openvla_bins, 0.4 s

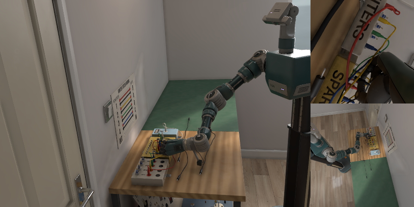R 43 236 1618, -51 2 86, -83 26 -49, 0, tips 18 35 107, 19 55 108, 7 44 65, -10 43 57, -22 42 52. Base. Camera 851, -8 -94 -34

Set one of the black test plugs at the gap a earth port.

128 130 129 127 128 127 0 128 132 126 129 125 127 128 128 127 128 128 128 128 128 128 128 128 128
